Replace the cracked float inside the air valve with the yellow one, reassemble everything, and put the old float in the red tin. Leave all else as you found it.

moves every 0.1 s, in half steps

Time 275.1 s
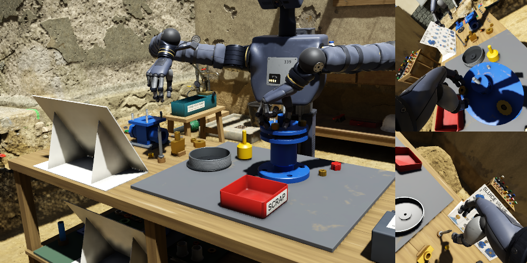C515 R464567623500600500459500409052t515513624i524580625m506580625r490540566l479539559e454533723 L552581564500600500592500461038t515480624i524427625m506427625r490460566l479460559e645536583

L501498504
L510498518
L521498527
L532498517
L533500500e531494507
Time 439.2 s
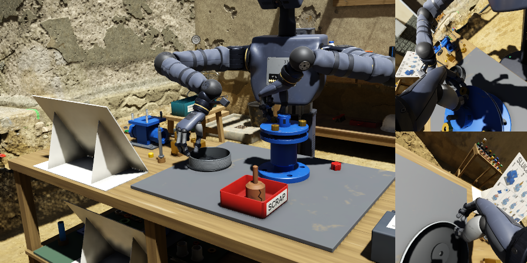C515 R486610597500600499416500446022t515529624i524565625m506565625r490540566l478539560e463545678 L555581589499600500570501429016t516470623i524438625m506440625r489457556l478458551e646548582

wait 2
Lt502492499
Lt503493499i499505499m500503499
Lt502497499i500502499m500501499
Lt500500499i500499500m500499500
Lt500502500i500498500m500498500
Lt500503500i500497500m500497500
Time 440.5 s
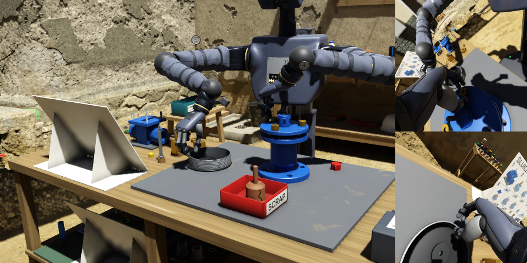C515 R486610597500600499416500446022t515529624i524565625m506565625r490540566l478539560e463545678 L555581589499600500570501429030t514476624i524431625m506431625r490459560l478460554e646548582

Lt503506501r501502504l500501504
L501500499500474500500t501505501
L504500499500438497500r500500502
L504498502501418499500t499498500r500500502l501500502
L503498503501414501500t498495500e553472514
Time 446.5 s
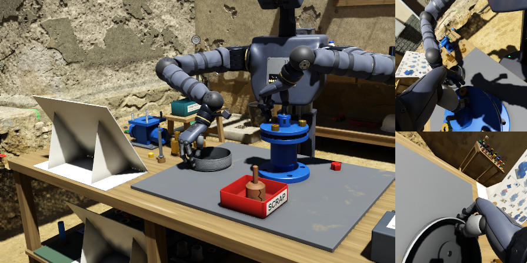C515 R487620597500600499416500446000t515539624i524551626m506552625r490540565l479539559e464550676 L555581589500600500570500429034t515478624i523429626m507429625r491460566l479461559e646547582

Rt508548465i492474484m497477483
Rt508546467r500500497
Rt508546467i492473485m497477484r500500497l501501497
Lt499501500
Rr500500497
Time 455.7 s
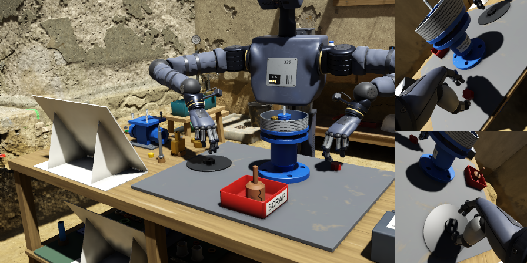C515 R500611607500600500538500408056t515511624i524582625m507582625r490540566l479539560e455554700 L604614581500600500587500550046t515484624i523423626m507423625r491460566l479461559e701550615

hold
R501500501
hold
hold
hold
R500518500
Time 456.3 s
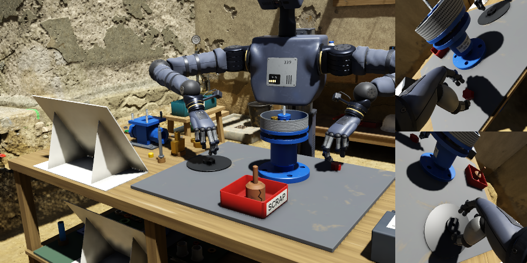C515 R500612607500600500538500408056t515511624i524582625m507582625r490540566l479539560e455554700 L604614581500600500587500550046t515484624i523423626m507423625r491460566l479461559e701550615

R500538500
R501544501
R500538500
R500522500 L500500500
hold
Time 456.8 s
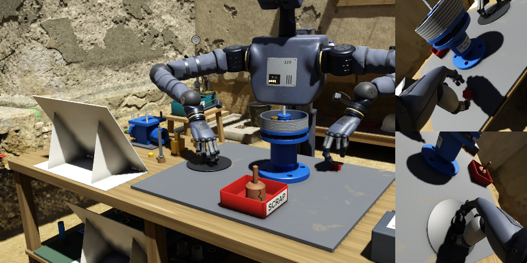C515 R501621607500600500538500408056t515511624i524582625m507582625r490540566l479539560e456558700 L604614581500600500587500550046t515484624i523423626m507423625r491460566l479461559e700550615

R501500501
Rt500505500i500496500m499496500
Rt500513500i500488500m499488500
Rm500488500
Rt500501500i500499500m500499500
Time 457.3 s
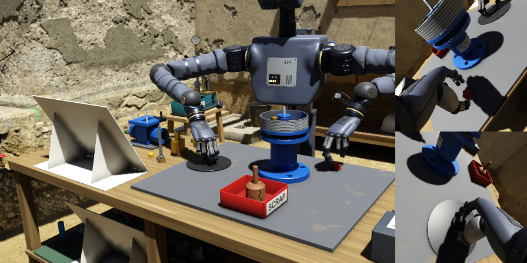C515 R501621608500600500538500408037t515520624i524572625m506573625r490540566l479539560e456558700 L604614581500600500587500550046t515484624i523423626m507423625r491460566l479461559e700550615

Rt501505499i499500500m500500499r500500499l500500499
Rt502516497i499495499m500495498r500500497l500500497
Rt503528492i499486497m500486496
Rt502525493r500500497
Rt502525493i499486497m499485496r500500497l501501498
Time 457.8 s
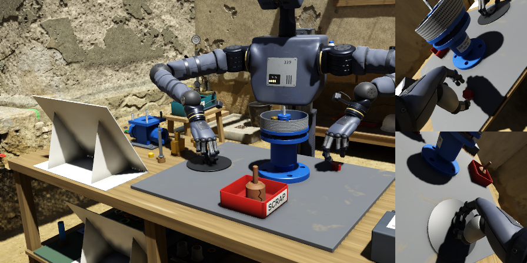C515 R501621607500600500538500408034t516524624i524572625m507573625r490540563l479539557e456558700 L604614581500600500587500550046t515484624i523423626m507423625r491460566l479461559e700550615

Rl501501498
Rr500500497l501501498
Rt502526492r500500497l500500498
hold
R500498500r500501497l500500498
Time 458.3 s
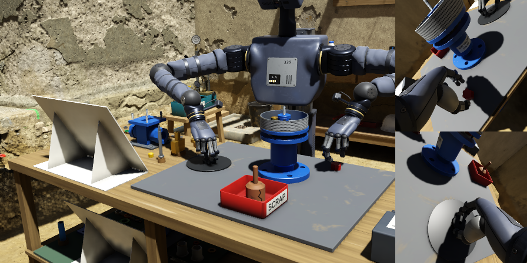C515 R501621608500600500538500408033t515523624i524571625m505572625r490540559l479540554e456558700 L604614581500600500587500550046t515484624i523423626m507423625r491460566l479461559e700550615

R500490500
R500476500
R501446499500502500500r499501499l500501498
R503418497500506500500
R509402495500508500500
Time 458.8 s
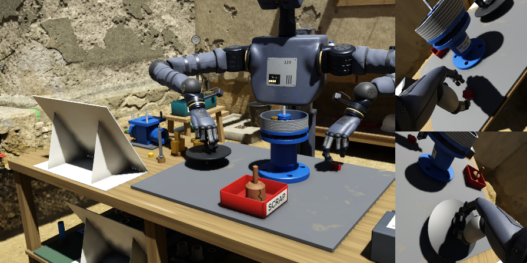C515 R501608607500600500535500406033t515523624i524571625m505572625r490541557l478541551e455554700 L604614581500600500587500550046t515484624i523423626m507423625r491460566l479461559e700550615

R516398494500510500500r500502499
R525400489500510500500e503454476
R531402483500512500500e509452468
R538406479500512500500e515450457
R545412476500512500500e520454450
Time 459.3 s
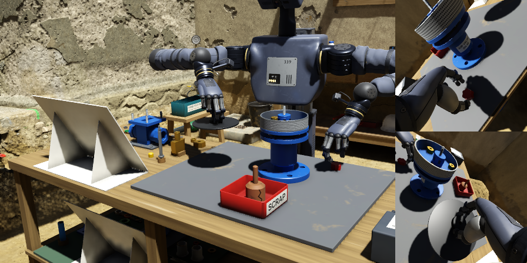C515 R509581603500600500525500403033t515523624i524571625m505572625r490543556l478541551e457542694 L604614581500600500587500550046t515484624i523423626m507423625r491460566l479461559e700550615

R557420471500512500500e526454442
R564428467500512500500e533454435
R571438463500512500500e542452430
R577448458500514500500
R583458455500514500500
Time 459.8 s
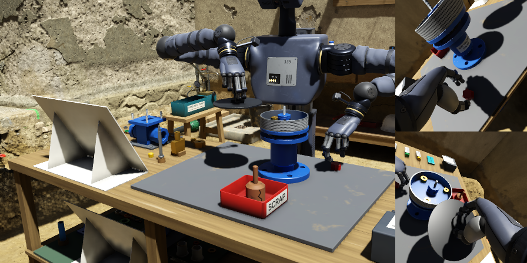C515 R528564593500600500513500401033t515523624i524571625m505572625r490543556l478541551e467529676 L604614581500600500587500550046t515484624i523423626m507423625r491460566l479461559e700550615

R586466455500512500500
R589474455500510500500
R589480455500510500500
R589488453499512501500
R585496454497510500500
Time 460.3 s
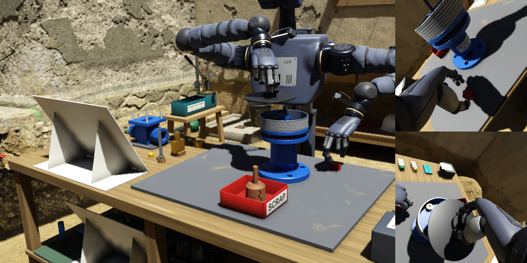C515 R553559580500600500502500400033t515523624i524571625m505572625r490543556l478541551e487521656 L604614581500600500587500550046t515484624i523423626m507423625r491460566l479461559e700550615

R564510467499508499500
R538522482500508500500t501526492
R515516492
R501504499
R499500501
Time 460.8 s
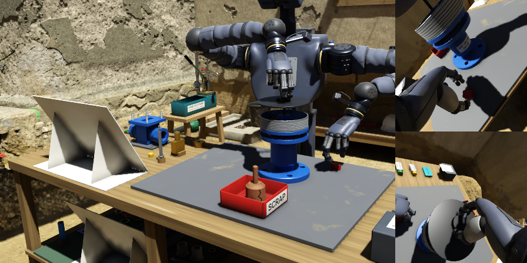C515 R560562576500600500498500400033t515523624i524571625m505572625r490543556l478541551e496521650 L604614581500600500587500550046t515484624i523423626m507423625r491460566l479461559e700550615

hold
hold
hold
hold
R501502504
R503508506499500501500
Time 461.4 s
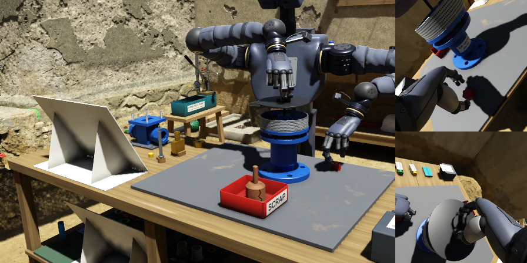C515 R560562576500600500498500400033t515523624i524571625m505572625r490543556l478541551e496522650 L604614581500600500587500550046t515484624i523423626m507423625r491460566l479461559e700550615

R503510503
R501508501
R501512501
R500518500
R500512500
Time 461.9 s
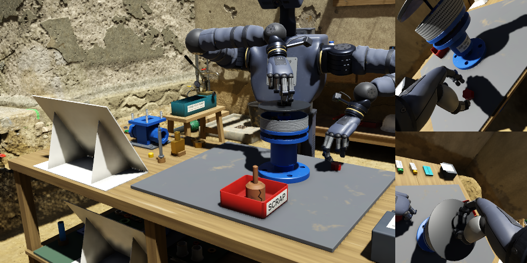C515 R561566576499600499498499400033t515523624i524571625m505573625r490543556l478541551e496523650 L604614581500600500587500550046t515484624i523423626m507423625r491460566l479461559e700550615

hold
hold
hold
R499510501
R499520501
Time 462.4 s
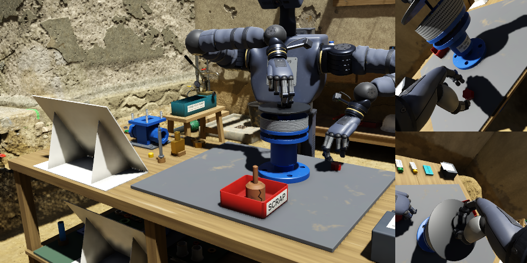C515 R561567576499600500498500400033t515523624i524571625m505573625r490543556l478541551e496524650 L604614581500600500587500550046t515484624i523423626m507423625r491460566l479461559e700550615

R499524501
R499520501
R500512503
hold
Ri497488497m501486495
hold
Rt502520494i498491498m501489496
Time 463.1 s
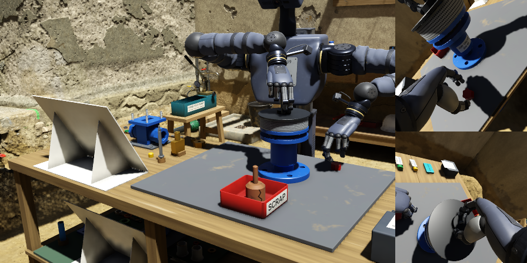C515 R561572576499600500498500400033t515524624i523571625m506573625r490543556l478541551e495526649 L604614581500600500587500550046t515484624i523423626m507423625r491460566l479461559e700550615

Rt500507499i500497500m500496499 L503506500
Rt500499500i501500500m499501500 L504512499
Rt500498500i501502500m499502500 L503520497
Rt500497500i500503500m499503500 L501526499
Rt500496500i500504500m500503500 L500528500
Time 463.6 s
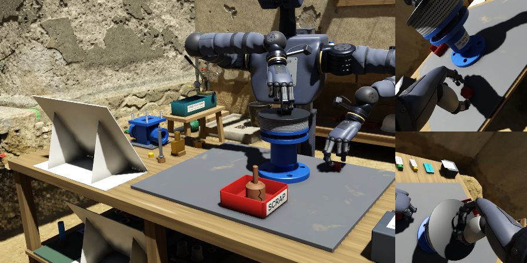C515 R561572577499600500498500400039t515521624i525574625m506576625r490543556l478541551e495526649 L604619580500600500587500549046t515484624i523423626m507423625r491460566l479461559e700550615

Rt500490500i499509500m500509500r500498504l500500503 L500526503
Ri499507500m501506500r500499503l500499503 L500516503
R500500500r500498507l501498506 L500504500
Rr500500504l500499503
Rr500500504 Lt500495500i500506500m500504500
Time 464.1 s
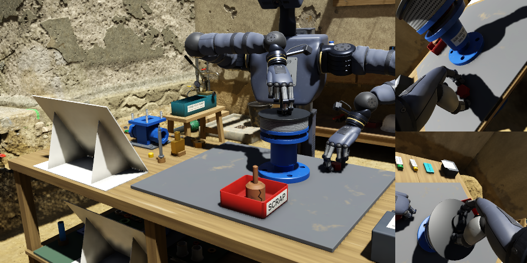C515 R561572577499600500498500400055t515512624i524582625m506583625r490541562l479540556e495526649 L604622581500600500587500550046t515484624i523423626m507423625r491460566l479461559e700551614

Rr500500502l500500502 Lt500488500i500513500m500512500
Rr500500502 Lt500488500m500512500
Rr500500502 Lt500496499i500503499m500502499
Rr500500502l500500502 Lt501492498i499504498m499502498r499500498l500500499
Rr500499501 Lt501486497i499506498m499504498r500500497l500500497
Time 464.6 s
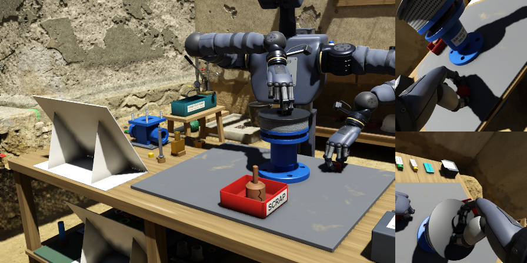C515 R561572577499600500498500400056t515511624i524582625m506583625r490541565l478540558e495526649 L604622581500600500587500550029t515475624i524432625m507431625r490460565l479461559e700551614

Rr500499501 Lt501486497i499508498m500506498l501500497
Rl501499501 Li499509498m500506499r500500497
Lt501486497i499510498m500507498r500500497l501499497
Lt502486496
Lt502485496m500507498r500500497
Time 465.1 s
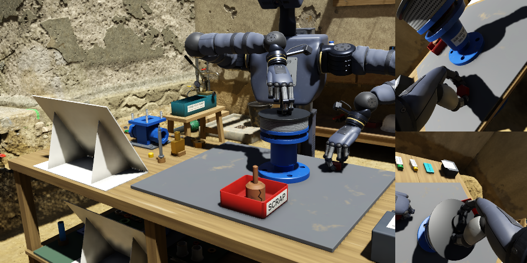C515 R561572577499600500498500400056t515511624i524582625m506583625r490540566l479539560e495526649 L604622581500600500587500550026t515474624i524433626m506432625r490460561l479460555e700551614

R500496500 Lr500500497l500500498
R500478500 Lt502484496l500500498
R494462503 Lr499499498
R465464518500504500500 Ll500499499
R433476533500508500500
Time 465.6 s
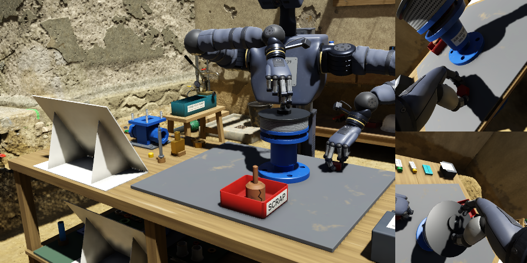C515 R558566578499600500497500400056t515511624i524582625m506583625r490540566l479539560e493523651 L605622581499600500587500550026t515473624i524433626m506432625r490459558l479460552e700551614

R413488543499508499500
R404496546500508500500 Lm499507497r500499499l500499499
R404500546500510500500 L499490501
R407500546500512500500 L500476500500496500500
R407500546501512501500 L500446500500478500500m500507498r500498499
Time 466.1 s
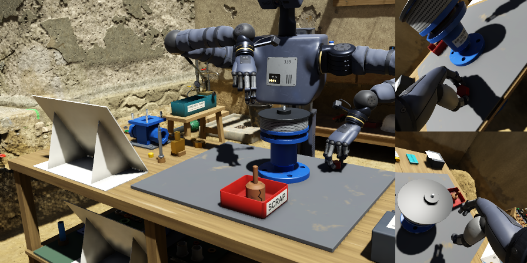C515 R533564590500600499488499401056t515511624i524582625m506583625r490540566l479539560e474524668 L604620581500600500586500550026t515473624i524433626m506433624r490458556l478458551e700551614

R405500547503512500500 L497416500500458500500
R404500548501512499500 L492400500499444499500
R404500548500512500500e454508581 L486398499500436500500
R404500546500512500500 L479398497501430499500
R405500544500512500500 L473398497501424499500
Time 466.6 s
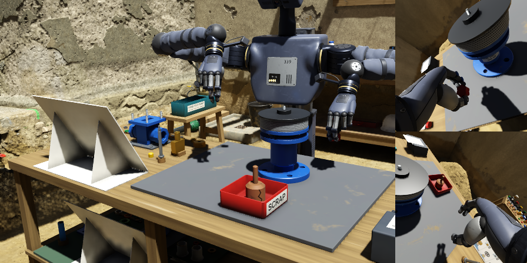C515 R506564603500600499476499403056t515511624i524582625m506583625r490540566l479539560e460527689 L602594580499600500549500587026t515473624i524433626m506433625r490457556l478458551e695549609

R405502544503512500500 L463402498501420499500
R404500546503512500500 L453406496501418499500
R404500546500512500500 L439412495500418497500e353404420
R404500546500512500500 L428420495500420497500e353358452
R405500547500510500500 L418426493500416497500e349344482
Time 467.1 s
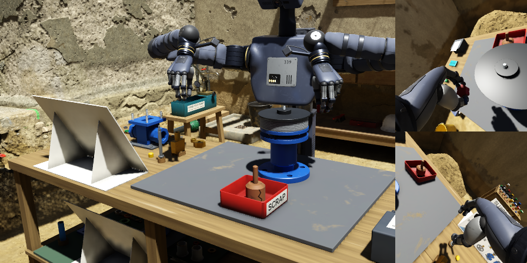C515 R480565615500600500466500406056t515511624i524582625m506583625r490540566l479539560e454533711 L588570579499600500476499597026t515473624i524433626m506433625r490457556l478458551e661532587

R410502546500508500500 L410440492500420497500e351362507
R429510534500508500500 L404458489499426499500e353392524
R453516523500508500500 L404472489499432501500e361424533
R478512509 L421486490499440501500e382452533
R494504503501502501500 L442494493499450501500e409472530
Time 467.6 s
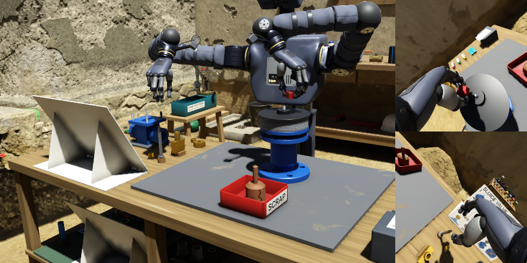C515 R464567624501600499459499409056t515511624i524582625m506583625r490540566l479539560e453536723 L564560576501600500420501560026t515473624i524433626m506433625r490457556l478458551e623506593

L469496495500472503500e451486517
hold
hold
L503502500500500500500
Lt501484495
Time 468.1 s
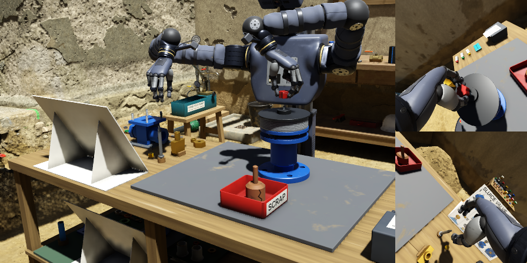C515 R464567624500600500459500409056t515511624i524582625m506583625r490540566l479539560e453536723 L560559576500600500413500550026t515473624i524433626m506433625r490457556l478458551e617504595

hold
hold
hold
hold
hold
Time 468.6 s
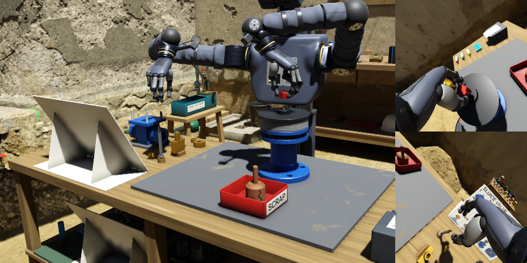C515 R464567624500600500459500409056t515511624i524582625m506583625r490540566l479539560e453536723 L560559576500600500413500550026t515473624i524433626m506433625r490457556l478458551e616504595

hold
hold
L503500500
hold
hold
hold
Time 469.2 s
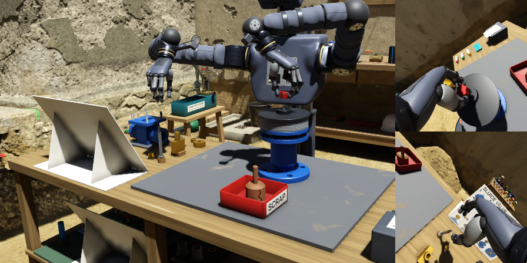C515 R464567624500600500459500409056t515511624i524582625m506583625r490540566l479539560e453536723 L560559576500600500413500550026t515473624i524433626m506433625r490457556l478458551e617504595

L499510501
L499518501m500508497e496496504
L500524500e495494507
L500526500e496496504
L501524499e496496504
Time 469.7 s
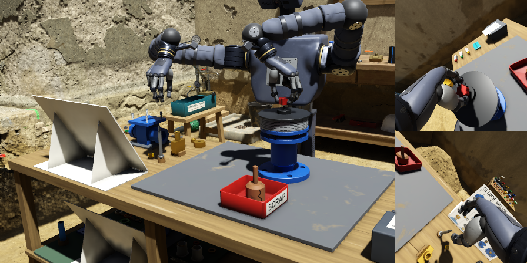C515 R464567624500600500459500409056t515511624i524582625m506583625r490540566l479539560e453536723 L560565576500600500413500550026t515473624i524433626m506433625r490457556l478458551e616503596

L501520499e496496504
L501512501e497498503
hold
hold
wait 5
L499498501500544500500e522472513
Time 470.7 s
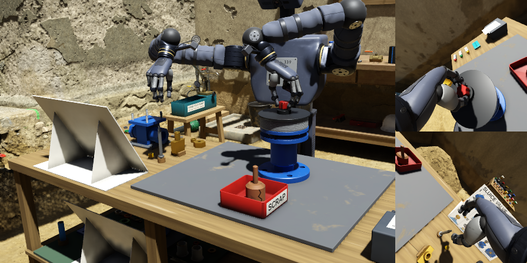C515 R464567624500600500459500409056t515511624i524582625m506583625r490540566l479539560e453536723 L560567576500600500413500550026t515473624i524433626m506433625r490457556l478458551e615503596

L500498500500590500500
L501498501500608500500
L500498500500602500500t500489497i499507498m500507497
L500498500500564500500t500496499i500503499m500502499
Lt500501500i500499500m500499500
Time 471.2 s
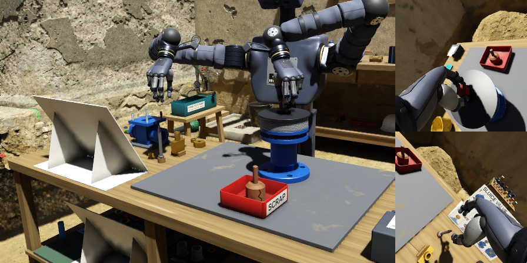C515 R464567623500600500459500409056t515511624i524582625m506583625r490540566l479539560e453536723 L560567576500600500476500597026t515474624i524433625m506433624r490457556l478458551e632500595

L499498501500504500500t499501500i500497500m500497500
L499498501t499502500i500496500m500496500
Lt500504500i500496500m500496500
Lt500503500
R501500499 Lt500503500i500497500r500502504l500501503
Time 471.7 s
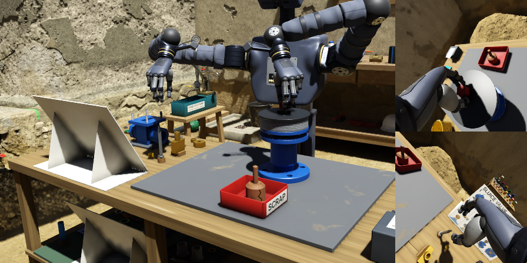C515 R464567624500600500459500409056t515511624i524582625m506583625r490540566l479539560e453536723 L560567576500600500478500597035t515478624i524428626m506428625r490457556l478458551e633500595

Lt500504500i500496500m500497500r500501503
L500498500t500507501i500493500m500494501r500502507l501502506
L500496500
Lm500496500r500500504l500500503
Lt500502500m500498500r500500502l500500502
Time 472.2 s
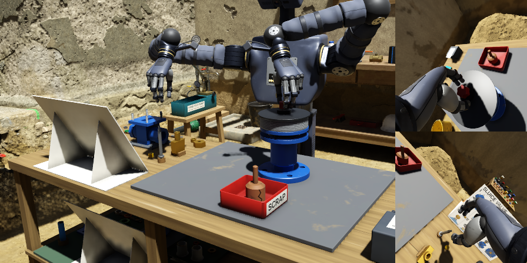C515 R464567623500600500459500409056t515511624i524582625m506583625r490540566l479539560e453536723 L560567576500600500477500597049t515485625i524421626m506421625r490459563l478460557e633500595

Lr500500502l500500502
hold
Lr500500502
Lr500501501
L500498506
L496494517
L480494520
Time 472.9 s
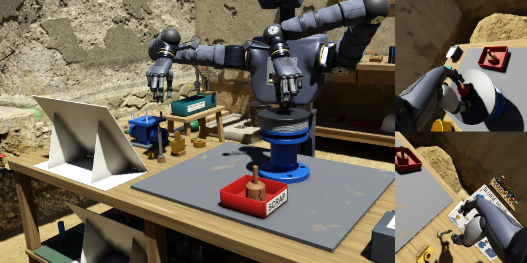C515 R464567623500600500459500409056t515511624i524582625m506583625r490540566l479539560e453536723 L559566578500600500477500597050t515485625i524421626m506420625r490460566l478461559e632500596

L455498516
L449500518
L464500532m501506499
L496500544m500507499
L534500544m500506499e521486508
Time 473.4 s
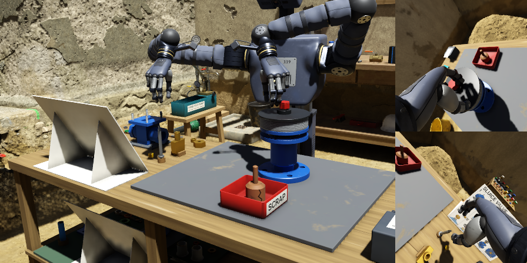C515 R463567623500600500459500409056t515511624i524582625m506583625r490540566l479539560e453536723 L551566586500600500478500598051t515486625i524421626m509419625r490460566l478461559e624499597

L561498529m498506499e547488504
L577502508m498502500e562496498
L566506484m498497501e560504495
R503500495 L540506461m499497501
L503504452i500491501m499496501
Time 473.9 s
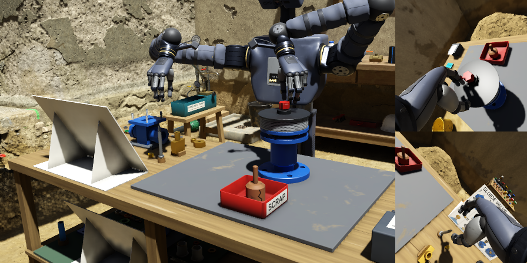C515 R465567624500600500459500409056t515511624i524582625m506583625r490540566l479539560e453536723 L566566585500600500478500597045t515486625i523427625m506423625r490460566l478461559e637498597

L463504453i501490501
L438502467i502490500
L427500490m501499500
R496502504 L441500515i501501500
L467498535i500503500m501505499
